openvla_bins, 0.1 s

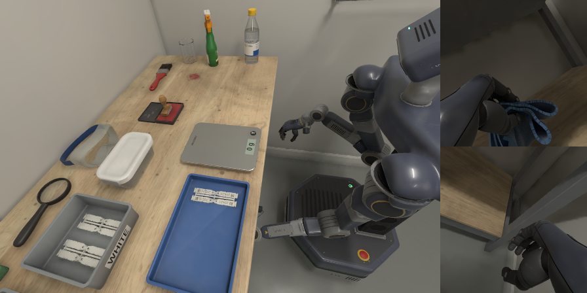R 377 -44 1148, 10 66 74, -88 -29 38, 30, tips 15 24 124, 21 70 126, 4 69 125, -13 70 122, -28 72 109. L -1 306 1046, -45 11 88, 66 72 24, 5, tips 16 -37 125, 23 -57 127, 4 -58 126, -12 -54 121, -27 -51 109. Camera 1332, -10 -66 -74

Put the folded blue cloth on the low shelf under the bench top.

128 128 128 128 128 128 81 128 128 128 128 128 128 128 128 128 128 128 128 128 128 128 135 134 134 128 128 128 0 128 128 128 128 128 128 128 128 128 128 128 128 128 128 128
